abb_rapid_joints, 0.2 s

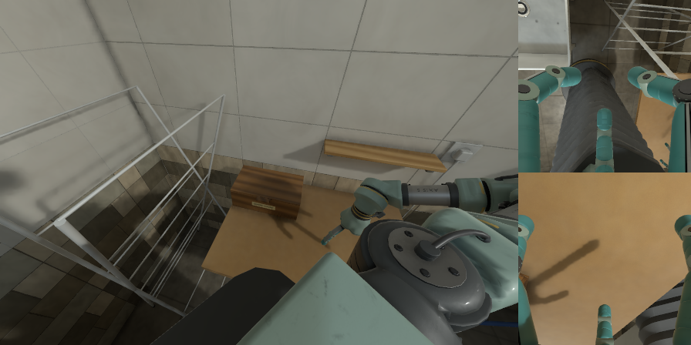R joints 84 115 -122 132 -135 73 57, 140 -490 104, 0 0 -100, -58 81 0, 142, tips 0 -82 147, 71 41 147, -71 41 147. L joints 146 64 -101 128 -103 124 2, 331 298 500, 26 0 -97, 91 -34 24, 55, tips 0 35 147, 30 -18 147, -31 -18 147. Torso joints 480. Base. Head -38 42. Camera 88 -52 703, 58 -46 -67, -61 -79 0
T_ROB_R: MoveAbsJ [84.1,114.9,-121.5,132.3,-134.9,72.5,57.0], vmax, fine, tool0;
T_ROB_R: g_MoveTo 142.1;
T_ROB_R: Set_thumb [0.0,-81.7,146.7];
T_ROB_R: Set_index [70.6,40.6,146.8];
T_ROB_R: Set_middle [-70.8,40.8,147.0];
T_ROB_L: MoveAbsJ [145.8,64.4,-101.2,128.2,-103.3,123.5,1.6], vmax, fine, tool0;
T_ROB_L: g_MoveTo 54.6;
T_ROB_L: Set_thumb [0.0,35.2,146.7];
T_ROB_L: Set_index [30.2,-18.1,146.5];
T_ROB_L: Set_middle [-30.7,-17.9,146.7];
Set_torso [480.1];
Set_base [0.0,0.0,0.0];
Set_head [-37.9,42.1];

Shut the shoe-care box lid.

T_ROB_R: MoveAbsJ [83.8,115.2,-121.3,132.0,-134.7,72.3,56.6], vmax, fine, tool0;
T_ROB_R: Set_thumb [0.0,-81.9,146.8];
T_ROB_R: Set_index [70.6,40.7,147.0];
T_ROB_R: Set_middle [-70.8,40.9,147.1];
T_ROB_L: g_MoveTo 55.0;
T_ROB_L: Set_thumb [0.0,35.3,146.7];
T_ROB_L: Set_index [30.0,-18.1,146.5];
T_ROB_L: Set_middle [-31.0,-18.1,146.6];
